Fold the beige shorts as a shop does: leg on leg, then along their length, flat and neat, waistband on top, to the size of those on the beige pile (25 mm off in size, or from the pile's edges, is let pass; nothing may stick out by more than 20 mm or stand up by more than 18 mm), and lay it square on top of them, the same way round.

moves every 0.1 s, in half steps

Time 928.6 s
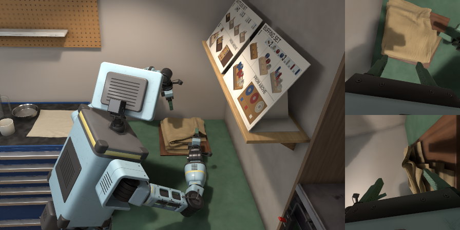C534 R547785610510512599499599488108e531782480 L505753647517598506516503401075e425723657

R497502476e501502475
R497502476e503500476
R495498477e501504477
R492498480e498508480
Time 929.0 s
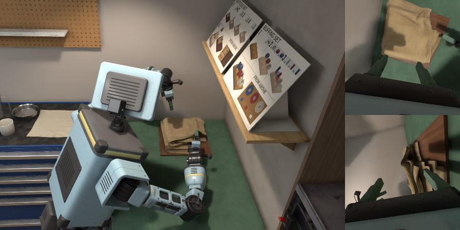C534 R546785605510512599499599488108e531783474 L505753647517598506516503401075e425723657

R491496481
R494498481
R494498484
R494498487
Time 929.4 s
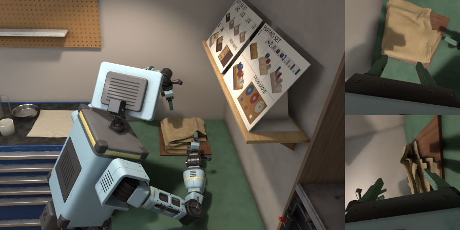C534 R545784601510512599499599488108e530785470 L505753647517598506516503401075e425723657

R496498490
R497500494
hold
hold
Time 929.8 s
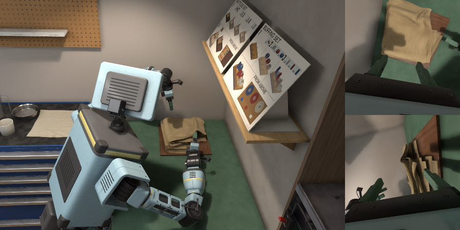C534 R544784600510512599499599488108e530786469 L505753647517598506516503401075e425723657

hold
R492502500499498501460
R483502499499496501460
R480504499497496500460
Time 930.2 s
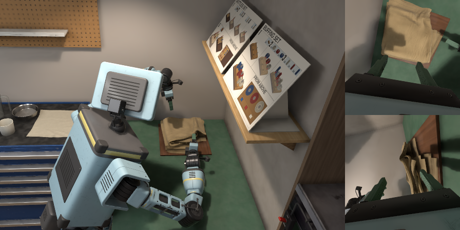C534 R542785600508513599499599487083e530785469 L505753647517598506516503401075e425723657

R476506500494496500460
R472506499494494500460
R469506498494492500500e507490496
R468508497494492500500e509488498
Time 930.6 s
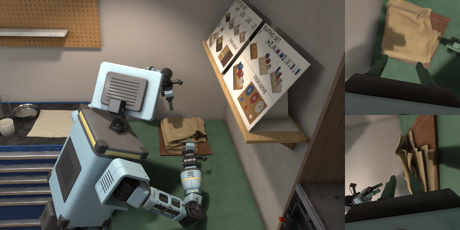C534 R535786599503517598500598483035e530785468 L505753647517598506516503401075e425723657

R465508500494492500500e504492499
R463508498494492500500e503494500
R462506497494492500500
R463508498493492501500
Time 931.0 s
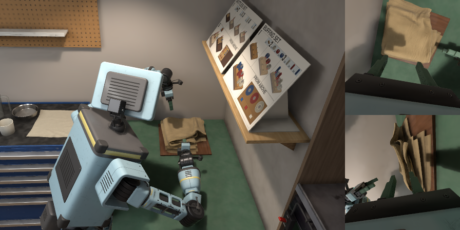C534 R528788599498521598501598479035e531784468 L505753647517598506516503401075e425723657

R463510498493492501500
R463508498494492500500
R463508498494492500500
R466506498494492500500
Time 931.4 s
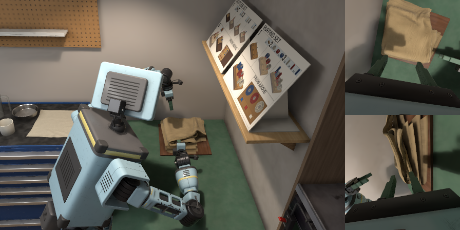C534 R520789599492526596502597474035e531784469 L505753647517598506516503401075e425723657

R469506498494492500500e507490505
R470506497494494500500e507490505
R475506499494494500500e503494503
R477506499e501496504
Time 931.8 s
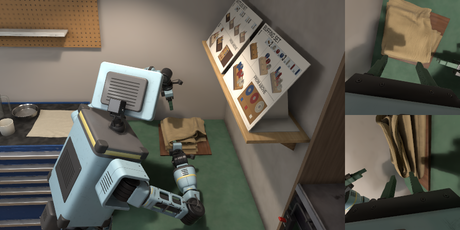C534 R514791598488530595504595470035e532782470 L505753647517598506516503401075e425723657

R483504499497496500500e501498504
R490502498
hold
hold
hold
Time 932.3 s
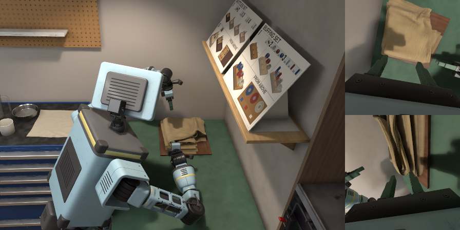C534 R512791598486531594504595470035e531782470 L505753647517598506516503401075e425723657

R508496503500500500507
R517494504500502500513
R522492504500504500500
R525492504499504499508
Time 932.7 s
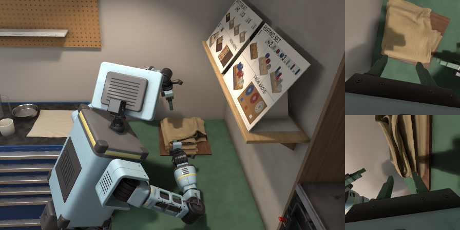C534 R514790599487531594504595470048e532781471 L505753647517598506516503401075e425723657

R527492506497504500500
R528492507499504501507
R531490507500504500500e508482503
R532492506499506499506e510480505
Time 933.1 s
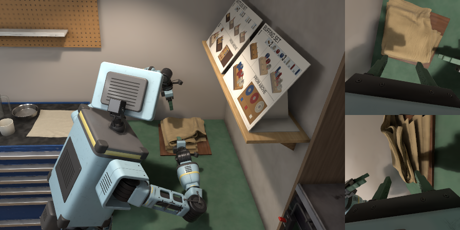C534 R521788600490532594503595468063e534778472 L505753647517598506516503401075e425723657

R534492507497506500500e507484505
R536494507497506500500e505486506
R536494507499506499500e507486505
R538500506499506499500
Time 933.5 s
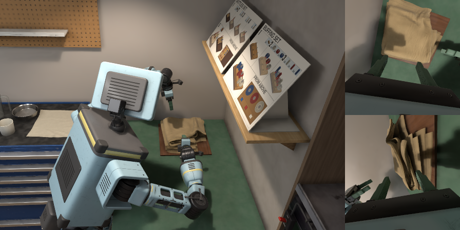C534 R528787602495533594502594467069e535775473 L505753647517598506516503401075e425723657

R541500506499506501500
R541500506499508501500
R542500511497508500500
R543500515496508498500
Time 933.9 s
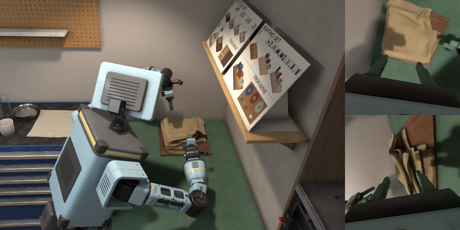C534 R536787603499534594500594466069e536773474 L505753647517598506516503401075e425723657

R543498518496508498500e503482521
R543500520496508501500e503482524
R540500523496508501500e502484526
R533502524496508501500
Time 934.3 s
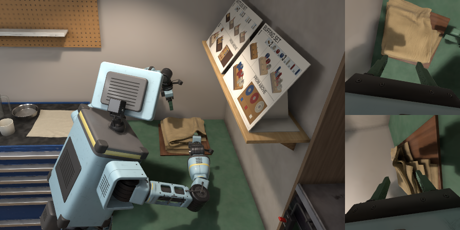C534 R546787608505538592497593462069e537769480 L505753647517598506516503401075e425723657

R527500524497506500500
R522500524499504499500
R517502525499504499500
R516500529497504500500
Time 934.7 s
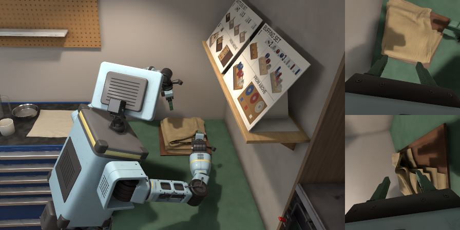C534 R551787613508539592496592461069e536768486 L505753647517598506516503401075e425723657

R514500530
R511502530499502499500
R507502531500502500500
R506500530500502500500
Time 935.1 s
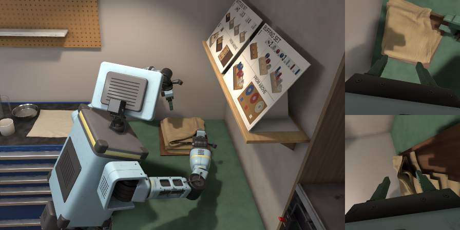C534 R554787620509540591496592460069e534766494 L505753647517598506516503401075e425723657

R504500529
R503502527500502500500
R502502526
R502500523
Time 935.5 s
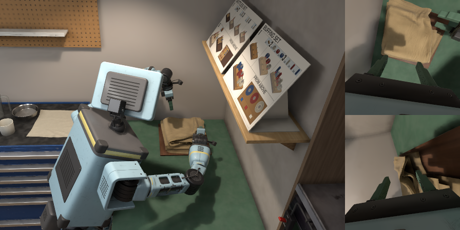C534 R554788626510540591495591460069e531765500 L505753647517598506516503401075e425723657

R499500514
hold
hold
R501500499
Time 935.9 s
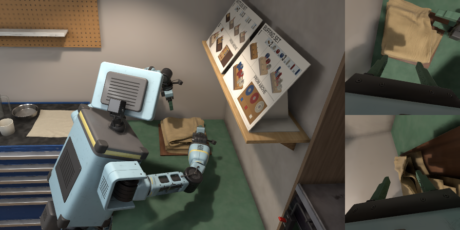C534 R554788627510540591495592460069e531765502 L505753647517598506516503401075e425723657

R501500501
R503500506
R502500514
R503500519
